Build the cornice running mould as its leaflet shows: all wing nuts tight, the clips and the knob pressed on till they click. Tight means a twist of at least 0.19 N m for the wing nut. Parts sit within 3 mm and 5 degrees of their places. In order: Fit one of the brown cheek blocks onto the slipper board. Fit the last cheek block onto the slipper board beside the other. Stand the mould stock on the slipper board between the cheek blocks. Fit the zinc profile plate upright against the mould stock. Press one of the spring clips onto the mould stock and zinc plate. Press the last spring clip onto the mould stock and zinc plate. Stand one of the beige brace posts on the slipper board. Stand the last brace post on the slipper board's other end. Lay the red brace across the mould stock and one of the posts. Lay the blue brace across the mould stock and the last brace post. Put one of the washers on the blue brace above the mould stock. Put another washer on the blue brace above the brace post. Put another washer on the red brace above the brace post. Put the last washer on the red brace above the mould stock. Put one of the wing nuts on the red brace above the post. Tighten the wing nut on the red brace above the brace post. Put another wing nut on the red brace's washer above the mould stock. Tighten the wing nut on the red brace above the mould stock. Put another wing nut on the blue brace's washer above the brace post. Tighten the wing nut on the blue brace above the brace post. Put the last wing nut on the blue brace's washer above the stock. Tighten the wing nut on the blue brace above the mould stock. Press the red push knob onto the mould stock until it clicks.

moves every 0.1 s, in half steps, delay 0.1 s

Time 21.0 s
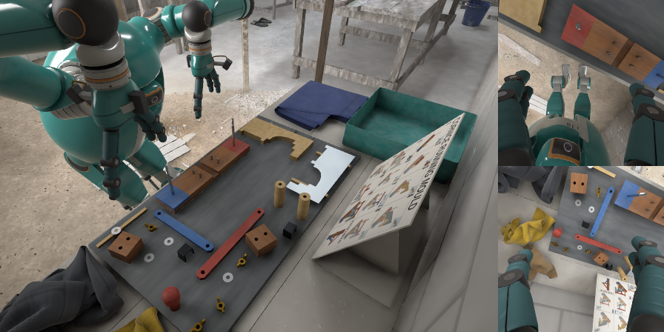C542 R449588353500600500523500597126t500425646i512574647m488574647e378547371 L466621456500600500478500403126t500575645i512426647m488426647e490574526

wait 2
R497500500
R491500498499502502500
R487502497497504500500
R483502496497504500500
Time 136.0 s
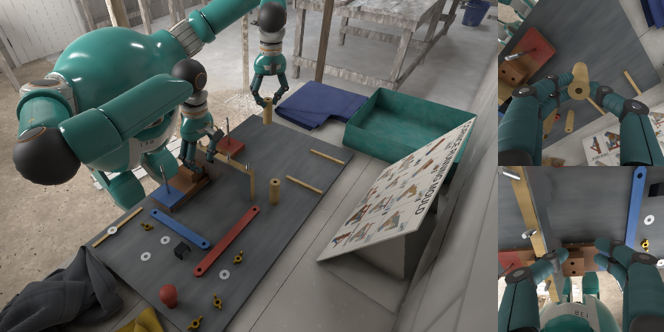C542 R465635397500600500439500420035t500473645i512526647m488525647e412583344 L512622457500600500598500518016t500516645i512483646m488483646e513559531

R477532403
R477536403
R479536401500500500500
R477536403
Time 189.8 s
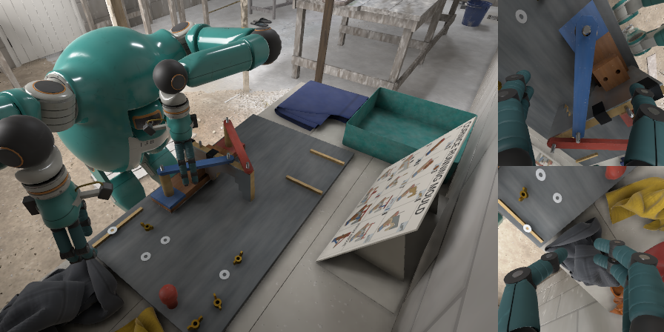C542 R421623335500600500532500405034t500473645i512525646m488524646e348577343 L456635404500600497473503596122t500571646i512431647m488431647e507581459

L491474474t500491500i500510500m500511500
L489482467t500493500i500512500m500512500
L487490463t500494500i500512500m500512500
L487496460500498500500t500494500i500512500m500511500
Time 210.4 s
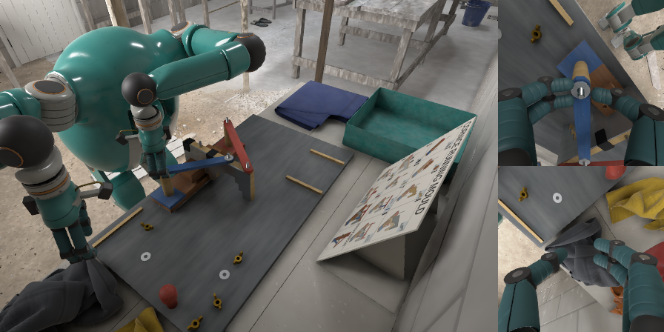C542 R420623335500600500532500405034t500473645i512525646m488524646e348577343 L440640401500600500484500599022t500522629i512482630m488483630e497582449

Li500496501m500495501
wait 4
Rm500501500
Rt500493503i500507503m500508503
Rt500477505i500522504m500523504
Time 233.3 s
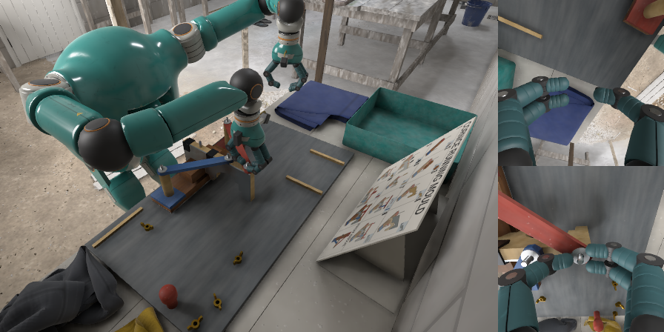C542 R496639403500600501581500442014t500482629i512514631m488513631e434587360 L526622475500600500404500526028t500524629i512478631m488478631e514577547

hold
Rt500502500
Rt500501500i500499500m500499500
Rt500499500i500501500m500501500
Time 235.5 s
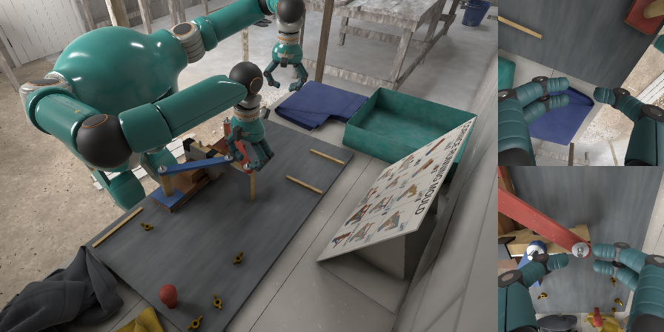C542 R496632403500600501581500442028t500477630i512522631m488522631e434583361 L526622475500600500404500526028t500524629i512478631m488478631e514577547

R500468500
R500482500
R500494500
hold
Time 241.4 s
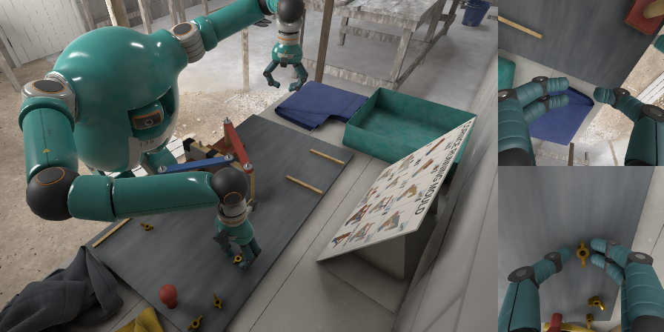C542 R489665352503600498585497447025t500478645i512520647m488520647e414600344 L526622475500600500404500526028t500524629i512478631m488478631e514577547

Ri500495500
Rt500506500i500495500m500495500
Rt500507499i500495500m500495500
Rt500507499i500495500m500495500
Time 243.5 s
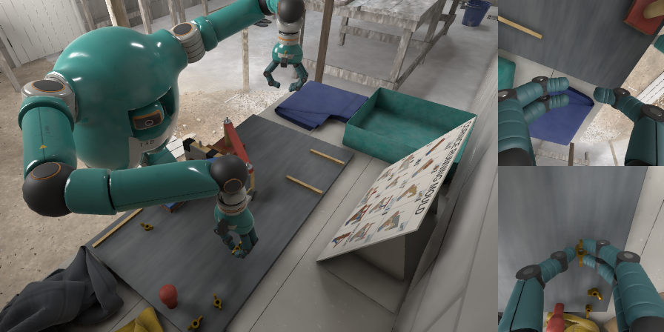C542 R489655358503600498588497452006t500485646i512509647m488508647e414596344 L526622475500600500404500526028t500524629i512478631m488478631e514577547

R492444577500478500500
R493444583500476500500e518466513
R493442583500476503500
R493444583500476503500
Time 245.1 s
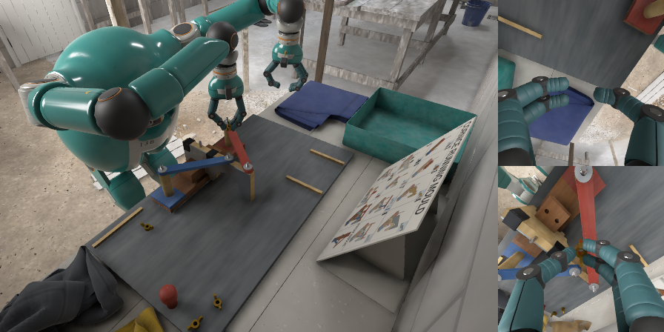C542 R482625437500600500596500528006t500485646i512509647m488508647e443577374 L526622475500600500404500526028t500524629i512478631m488478631e514577547

R492500584502476501500
R494510560500482500500
R497520534500490500500
R500516513
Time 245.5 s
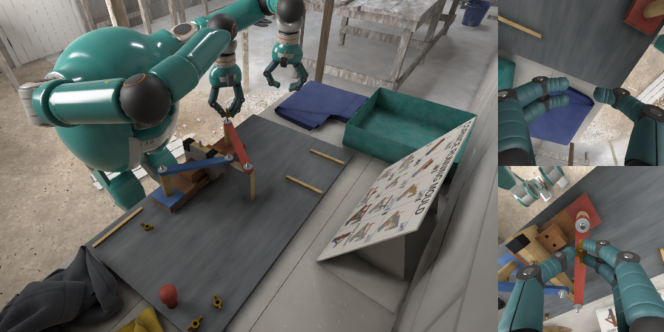C542 R481627451500600499591500541006t500485646i512509647m488508647e449578384 L526622475500600500404500526028t500524629i512478631m488478631e514577547

hold
hold
hold
R497504510
R493508518
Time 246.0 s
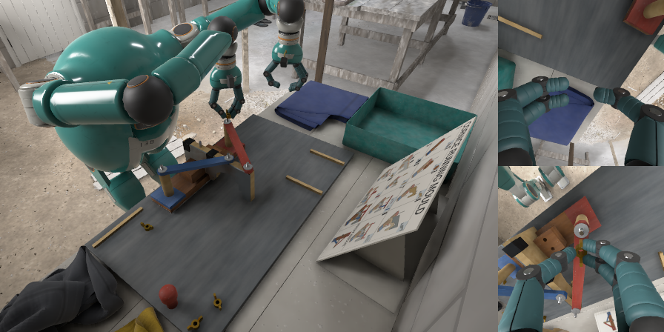C542 R481628451500600500591500541006t500485646i512509647m488508647e449579385 L526622475500600500404500526028t500524629i512478631m488478631e514577547

R493510520
R495508519
R497508510
R499506502
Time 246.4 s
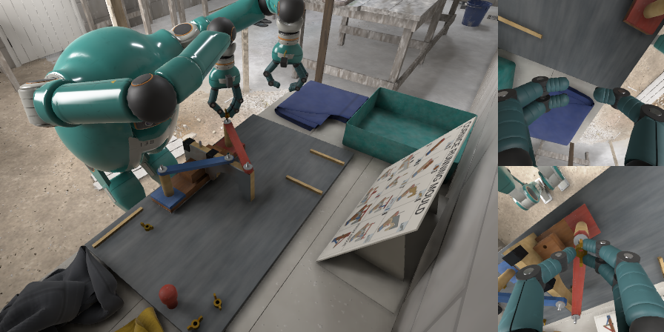C542 R479630455500600500591500541006t500485646i512509647m488508647e450579387 L526622475500600500404500526028t500524629i512478631m488478631e514577547

R500508500
R500508500
R500510500
R500512500
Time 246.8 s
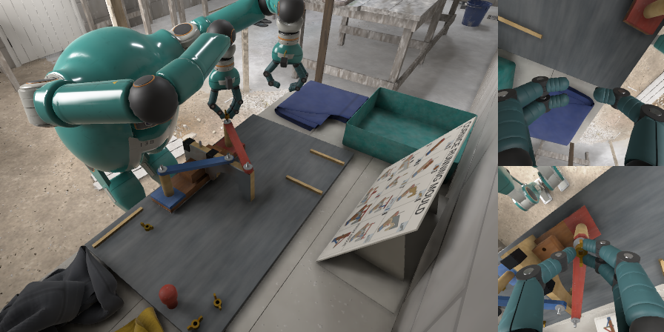C542 R479631455500600500591500541006t500485646i512509647m488508647e450580387 L526622475500600500404500526028t500524629i512478631m488478631e514577547

R500512500
R500510500
R500506500
hold
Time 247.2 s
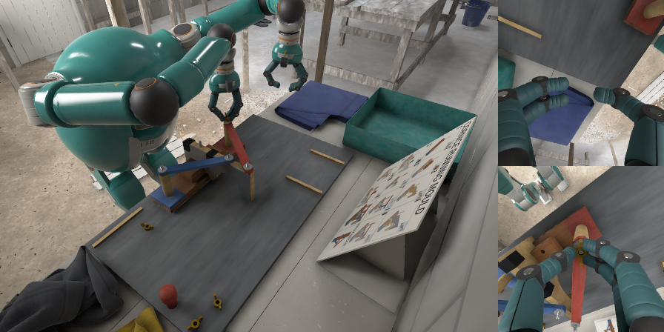C542 R479633455500600500591500541006t500485646i512509647m488508646e451581387 L526622475500600500404500526028t500524629i512478631m488478631e514577547

hold
R500504500500542500500t500513494i500490495m500491496
R498504499500584500500t500515493i500488494m500490495
R498502499500600500500t500516493i500489495m500489495e496480499
R498502499500602500500
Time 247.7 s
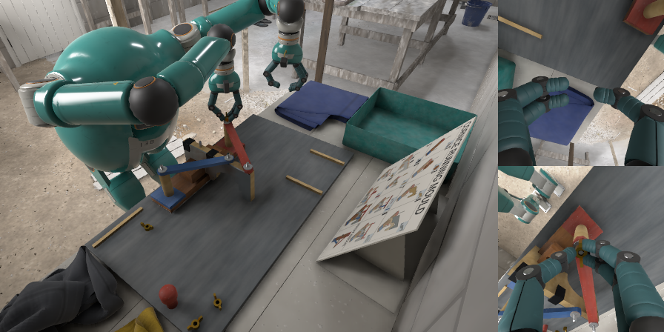C542 R479634455500600500600500502005t500486645i512508646m488508646e450579387 L526622475500600500404500526028t500524629i512478631m488478631e514577547

R498502499500602500500
R498502499500602500500
R498502499499602502500e493474502
R498502499499602502500
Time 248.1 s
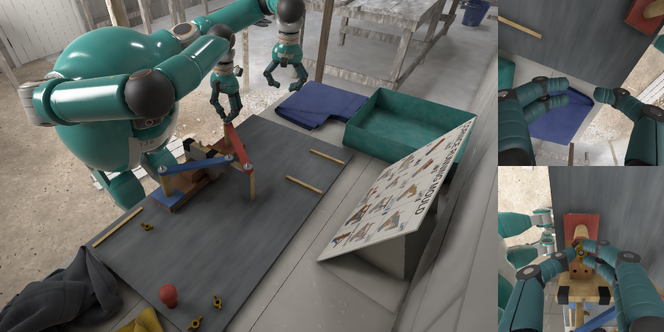C542 R479634455500600500573500432005t500486645i512508646m488508646e449575387 L526622475500600500404500526028t500524629i512478631m488478631e514577547

R498502499500602500500
R498502499500594500500t500511496i500491497m500492497
R498502499500558500500t500504499i500497499m500497499
R498502499500520500500t500499500i500501500m500501500
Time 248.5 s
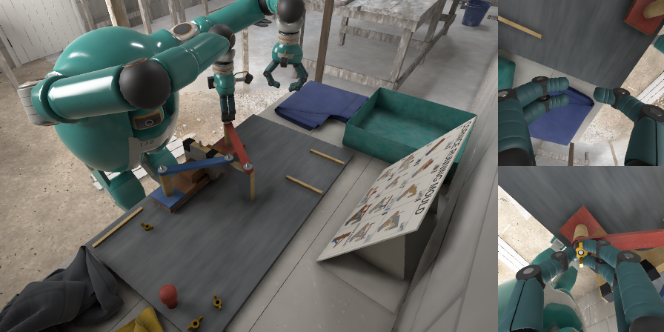C542 R479634455500600500509500400006t500485646i512509646m488508646e448571388 L526622475500600500404500526028t500524629i512478631m488478631e514577547

Rt500498500i500502500m500502500
R498502499499500502500t500497500i500504500m500504500
Rt500496499i500505500m500505500
Rt500488499i500516500m500516500
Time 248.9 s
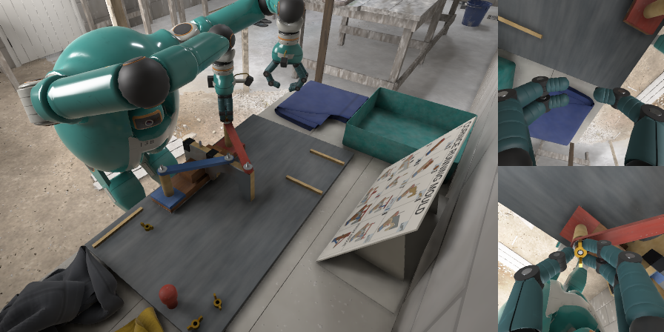C542 R479634455500600500507500400012t500482646i512511646m488510646e448571388 L526622475500600500404500526028t500524629i512478631m488478631e514577547

Rt500490499
Rt500494500i500511500
hold
hold
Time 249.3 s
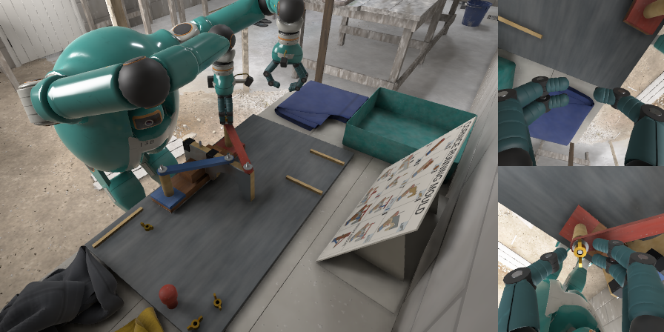C542 R479634455500600500507500400035t500473645i512525646m488525646e448571388 L526622475500600500404500526028t500524629i512478631m488478631e514577547

Rt500501500
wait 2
R519494493500496500500
R534488484500492500500
R532492475500490500500
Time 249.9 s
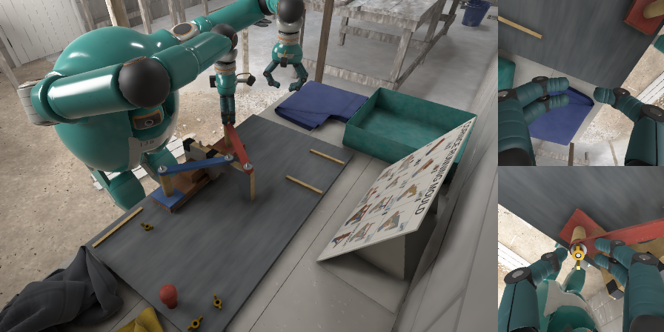C542 R482632454500600500510500401035t500473645i512526646m488525646e448571388 L526622475500600500404500526028t500524629i512478631m488478631e514577547

R520498467500490500500
R504500464500490500500
R493500465500490500500
R482500472500490500500
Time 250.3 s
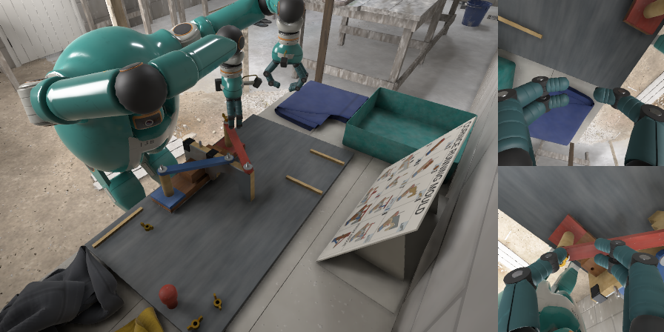C542 R484632446500600500518500402036t500472646i512526646m488525646e446573382 L526622475500600500404500526028t500524629i512478631m488478631e514577547

R473500482500490500500
R469500497500490500500t500502500
R470500511500488500500
R475500523500488500500
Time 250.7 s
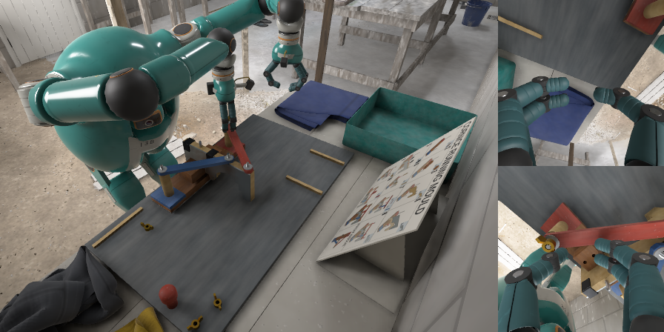C542 R478632445500600500526500403033t500475645i512526646m488525646e444572379 L526622475500600500404500526028t500524629i512478631m488478631e514577547

R484500531500490500500
R499500536500490500500t500498500
R513500534500490500500
R524502528500490500500t500497501
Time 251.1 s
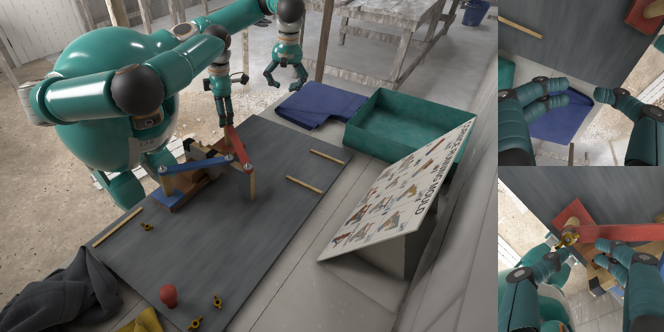C542 R477632452500600500534500406033t500475645i512526646m488525646e447572384 L526622475500600500404500526028t500524629i512478631m488478631e514577547

R533502517500490500500e511498527
R536500504500490500500e507502516
R533500491500490500500t500499500e503504505
R526500478500490500500e499508492
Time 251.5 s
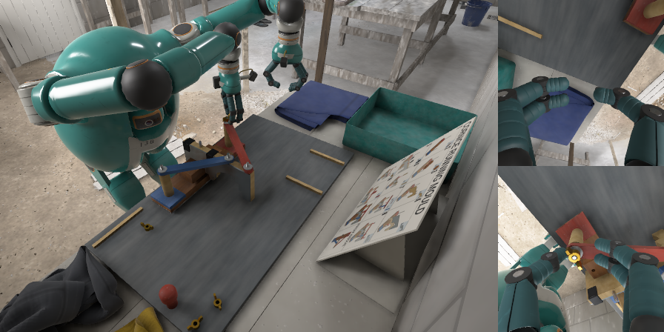C542 R484632454500600500541500409036t500472646i512526646m488525646e449573388 L526622475500600500404500526028t500524629i512478631m488478631e514577547

R519500469500490500500
R507502467501492498500t500502499
R493500468501492498500t500503499
R479500475500490500500t500503499
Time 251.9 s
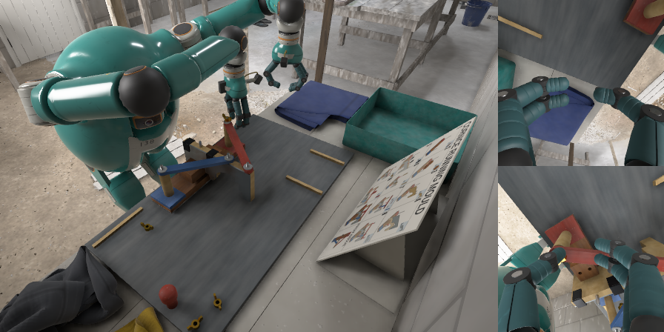C542 R486632447500600501547500412037t500472646i512526646m488525646e447574383 L526622475500600500404500526028t500524629i512478631m488478631e514577547

R470500486499488502500t500503499
R467500499499490502500t500502500
R468500513500490500500
R477502525500490500500
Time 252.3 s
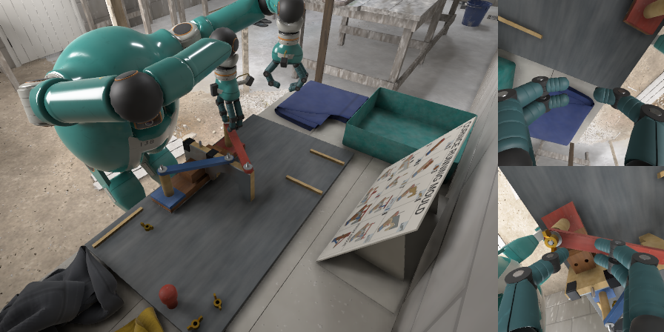C542 R480632446500600500554500416033t500476645i512526646m488525646e445574380 L526622475500600500404500526028t500524629i512478631m488478631e514577547

R486502532500490500500t500498501
R500500537500490500500t500497501
R513500534500490500500
R525500526500490500500t500497500
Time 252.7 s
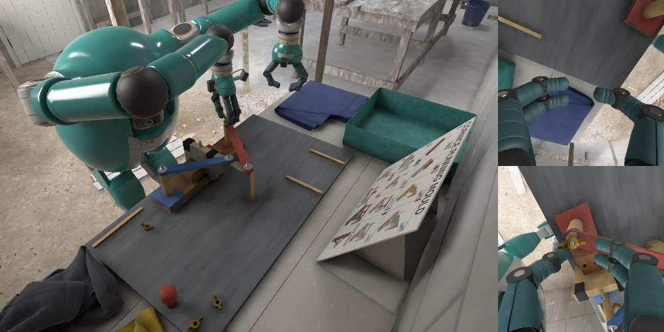C542 R479633453500600500560500420034t500474646i512526646m488525646e448574386 L526622475500600500404500526028t500524629i512478631m488478631e514577547

R530500517500490500500t500498500
R522500508
hold
hold
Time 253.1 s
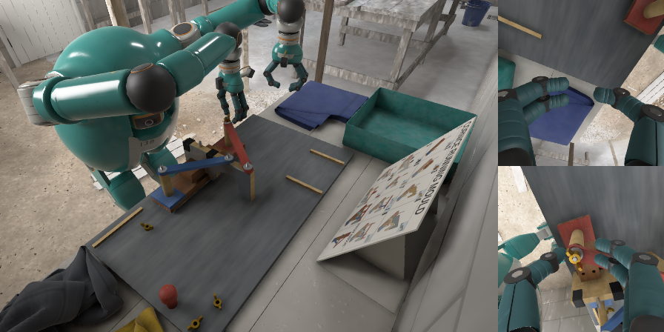C542 R483633456500600500564500423036t500472646i512526646m488525646e450575389 L526622475500600500404500526028t500524629i512478631m488478631e514577547

Rt500501500
R503500500
R515500494500496500500
R527502486500490500500t500502500
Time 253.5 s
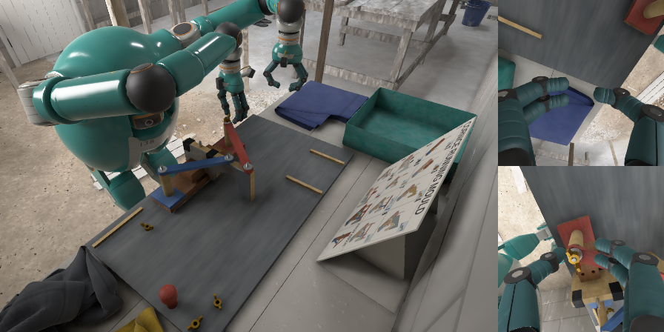C542 R485633455500600500565500424037t500472646i512526646m488525646e450575389 L526622475500600500404500526028t500524629i512478631m488478631e514577547

R525502477500490500500
R516500472500490500500
R503500469500490500500t500503499
R490500468500490500500
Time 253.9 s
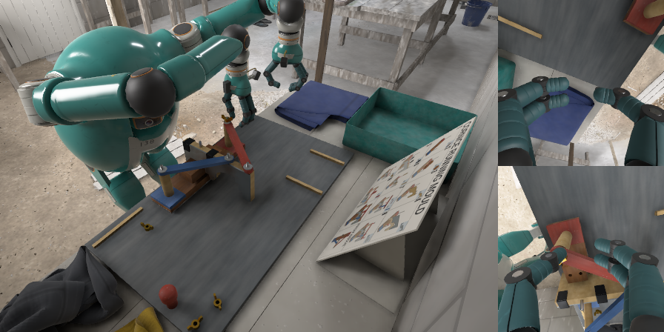C542 R488633450500600500571500429036t500472646i512526646m488525646e449577386 L526622475500600500404500526028t500524629i512478631m488478631e514577547

R478500476500490500500t500503499
R469500487500490500500
R466502503500490500500e492492488
R469502515500490500500t500499500
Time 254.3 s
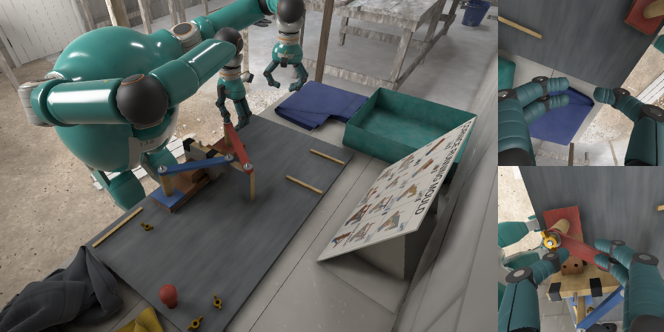C542 R482633447500600500576500435032t500476645i512526646m488525646e447576381 L526622475500600500404500526028t500524629i512478631m488478631e514577547

R478500526500490500500t500498501
R489500535500490500500t500497501
R503500537500490500500
R513500534500490500500t500497501
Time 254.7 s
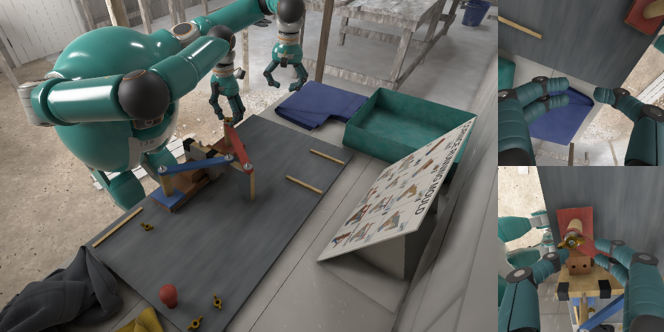C542 R480633453500600500581500441034t500475645i512526646m488525646e449576385 L526622475500600500404500526028t500524629i512478631m488478631e514577547

R525500526500490500500
R534500516500490500500t500498500
R534500500500490500500
R532502487500490500500
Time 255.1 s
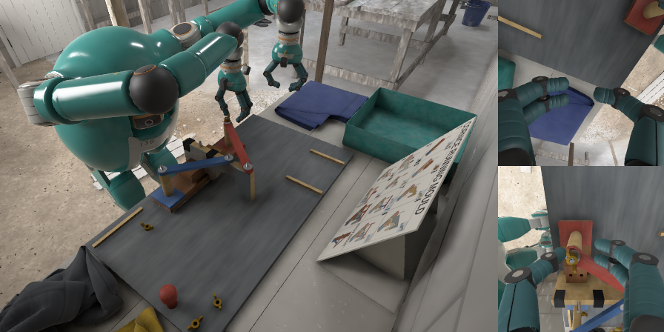C542 R486633457500600500585500447037t500471646i512526646m488525646e451577391 L526622475500600500404500526028t500524629i512478631m488478631e514577547

R525502477500490500500t500502499
R514500470500490500500
R501500467500490500500t500503499
R487500468500490500500t500503500
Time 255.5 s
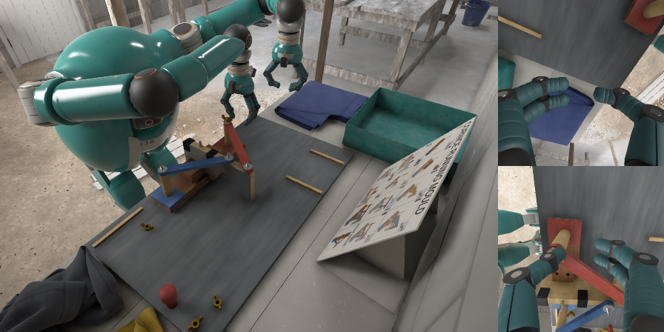C542 R489633451500600500589500454036t500472645i512526646m488525646e450578388 L526622475500600500404500526028t500524629i512478631m488478631e514577547

R475500477500490500500
R467500490500488500500
R466500506500488500500
R472500518500490500500
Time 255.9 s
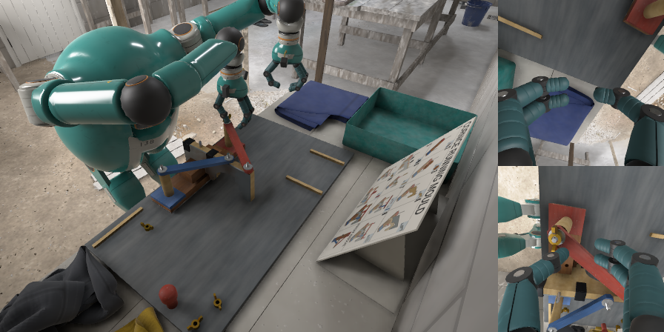C542 R483633448500600500592500461033t500476645i512526646m488525646e448578383 L526622475500600500404500526028t500524629i512478631m488478631e514577547

R482500527500490500500t500498500
R491500529500490500500t500497501
R495500506
R497498479
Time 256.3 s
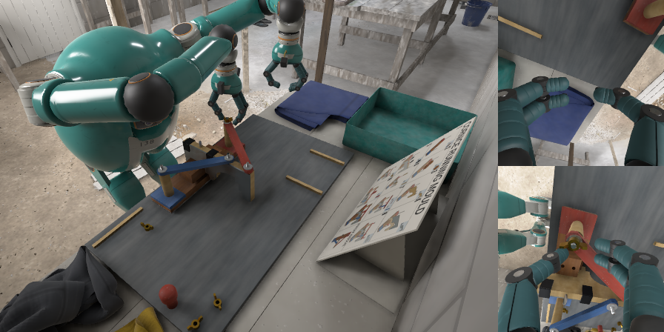C542 R480633453500600500595500467035t500474646i512526646m488525646e449578385 L526622475500600500404500526028t500524629i512478631m488478631e514577547

R498500477t500499500
hold
R500500500
hold
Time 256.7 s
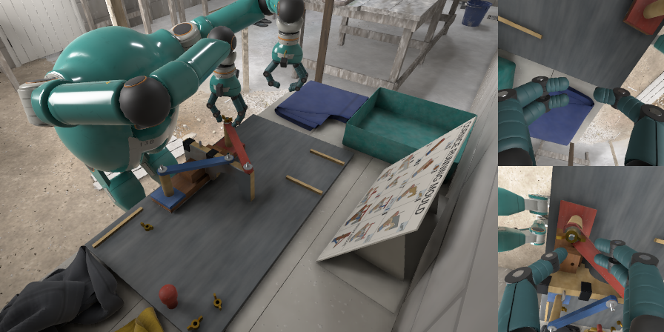C542 R480633450500600500594500467036t500473646i512526646m488525646e448578383 L526622475500600500404500526028t500524629i512478631m488478631e514577547

R500500503t500497500i500503501m500504501
R495504522
R492506540500506500500i500503500
R494504532500538500500m500501500e508488528
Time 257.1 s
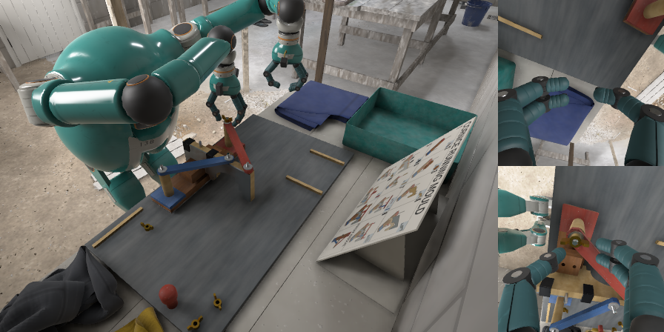C542 R479634454500600500594500465041t500470646i512528647m488529647e449578386 L526622475500600500404500526028t500524629i512478631m488478631e514577547

R498502512500574500500e500480513
R500500500500588500500e495478503
R501500498500590500500
R502500501500592500500
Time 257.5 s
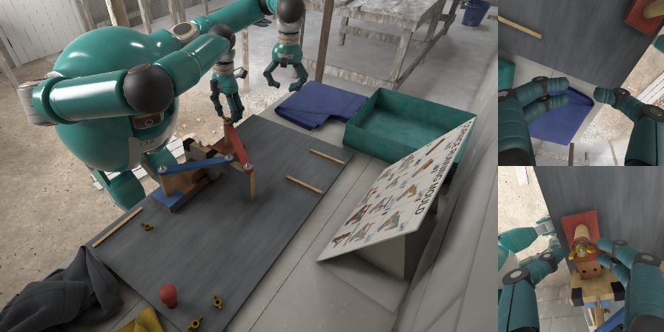C542 R479634456500600500557500418042t500470646i512529646m488529647e449574388 L526622475500600500404500526028t500524629i512478631m488478631e514577547

R502500501500592500500
R501500498500592500500
R501500498500592500500
R500504500500592500500e495478509
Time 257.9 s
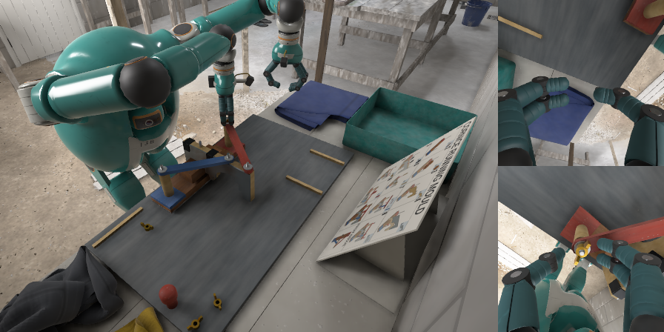C542 R479634456500600500491500400042t500470646i512529646m488529647e448570388 L526622475500600500404500526028t500524629i512478631m488478631e514577547

R502506501498586499500t500505500i500496500m500495500
R502504501498552499500t500506500i500495500
R500502500500518500500m500495500
R500500500t500506500i500495500m500495500
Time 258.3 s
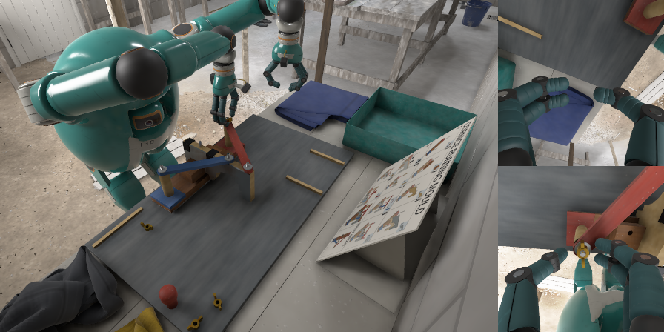C542 R479635456500600500452500412033t500475646i512525646m488524647e447567390 L526622475500600500404500526028t500524629i512478631m488478631e514577547

Rt500506500i500495500m500495500
Rt500506500m500495500
Rt500506500i500495500m500495500
Rt500506500i500495500m500495500
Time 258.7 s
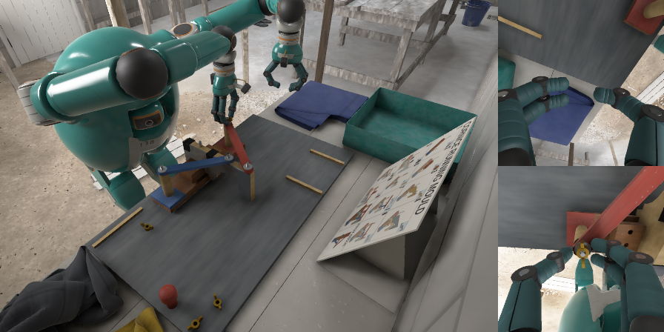C542 R479635456500600500452500412021t500482646i512520646m488519647e447567390 L526622475500600500404500526028t500524629i512478631m488478631e514577547

Rt500506500m500495500
Rt500506500i500495500m500494500
Ri500495500m500494500
Rt500500499i500495500m500495499
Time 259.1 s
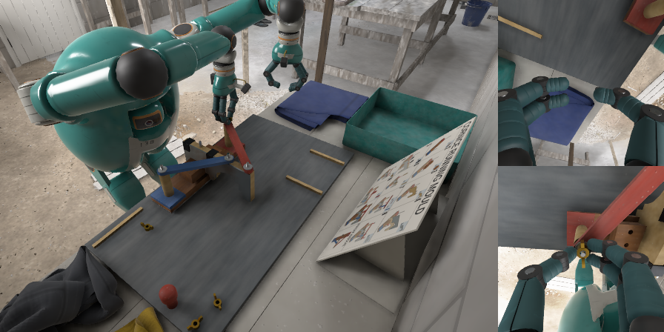C542 R479635456500600500452500412010t500487646i512515647m488514647e447567390 L526622475500600500404500526028t500524629i512478631m488478631e514577547

Ri500495500m500499499
Rt500507497i500497499m500495498
Rt500517493i500492496m500489496
Rt500524488i500487493m500483493
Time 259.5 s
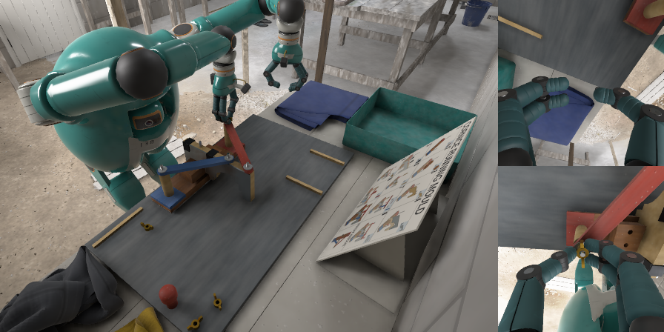C542 R479635456500600500452500412008t500487645i512512647m488512647e447567390 L526622475500600500404500526028t500524629i512478631m488478631e514577547

R500500500500508500500t500519492i500489495m500487495
R500500497500546500500t500516493i500490495
R500500497500588500500t500515494i500490496m500488495
R500500497500608500500t500516493i500490496m500486494e488468505
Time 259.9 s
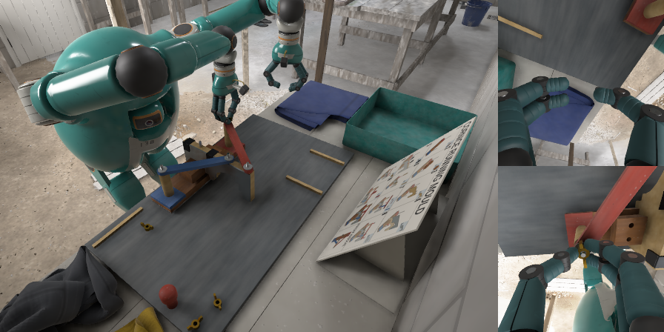C542 R480635456500600500425500433006t500489645i512510645m488513647e447565390 L526622475500600500404500526028t500524629i512478631m488478631e514577547

R498500499500604500500t500517492m500484493
R498500499500564500500t500518491m500483493
R499500502500522500500t500516493i500495498m500484494
Rt500516492m500484493
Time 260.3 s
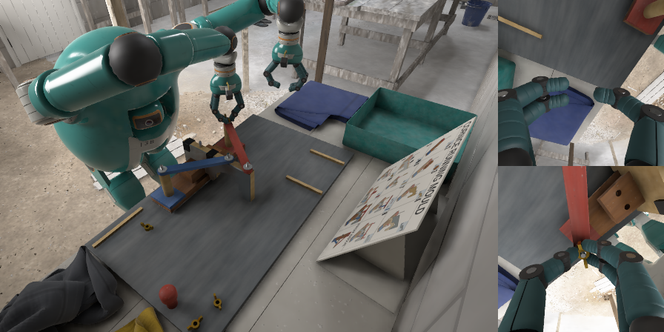C542 R480635455499600500403499477005t500489645i512509645m488514647e445561392 L526622475500600500404500526028t500524629i512478631m488478631e514577547

Rt500516493
R499500502501506498500t500514493i500496498
R497500500501538498500
R497500500498572499500t500514494i500496499m500485494
